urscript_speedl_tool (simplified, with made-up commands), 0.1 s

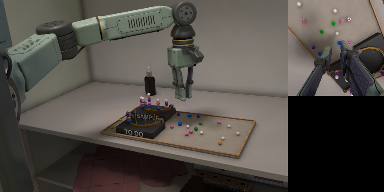R 103 312 932, -1 100 -1, -88 -1 -47, 18. Base. Camera 431, -3 32 95, 100 8 0

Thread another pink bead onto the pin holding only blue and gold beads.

speedl(in_tool([0.105, -0.210, 0.139, 0.00, 0.00, 0.00]), a=5)
rq_move(218)
set_base([0.000, 0.000, 0.00])
